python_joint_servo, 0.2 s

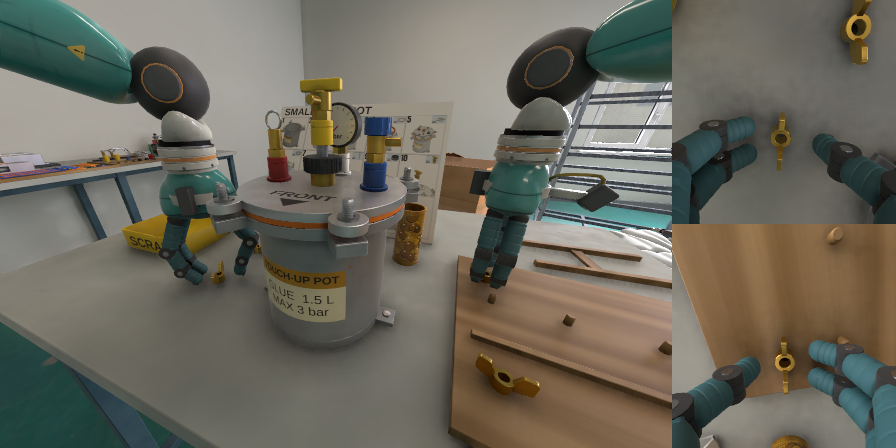R joints 91 47 -85 86 92 -76 -99, 513 -132 35, -1 0 -100, -92 39 0, 35, tips 0 -26 146, 12 26 147, -12 26 147. L joints 86 72 -88 109 -91 69 -11, 432 259 23, 0 -1 -100, 38 -92 1, 41, tips 0 30 145, 12 -29 146, -12 -28 147. Torso joints 475. Base. Head 13 24. Camera 198 21 222, 89 21 -41, 23 -97 0
right.servo_j([1.591, 0.812, -1.477, 1.495, 1.597, -1.332, -1.734])
right.gripper.move(0.035)
right.move_thumb(0.000, -0.026, 0.146)
right.move_index(0.012, 0.026, 0.147)
right.move_middle(-0.012, 0.026, 0.147)
left.servo_j([1.493, 1.248, -1.538, 1.908, -1.593, 1.205, -0.199])
left.gripper.move(0.041)
left.move_thumb(0.000, 0.030, 0.145)
left.move_index(0.012, -0.029, 0.146)
left.move_middle(-0.012, -0.028, 0.147)
torso.move(0.475)
base.move(0.000, 0.000, 0.000)
head.move(0.231, 0.418)

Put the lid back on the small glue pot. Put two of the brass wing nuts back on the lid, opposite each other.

right.servo_j([1.580, 0.805, -1.481, 1.488, 1.588, -1.322, -1.723])
right.gripper.move(0.025)
right.move_thumb(0.000, -0.020, 0.146)
right.move_index(0.012, 0.021, 0.147)
right.move_middle(-0.012, 0.020, 0.147)
left.servo_j([1.483, 1.241, -1.542, 1.902, -1.604, 1.195, -0.200])
left.gripper.move(0.034)
left.move_thumb(0.000, 0.027, 0.145)
left.move_index(0.012, -0.026, 0.146)
left.move_middle(-0.012, -0.023, 0.147)
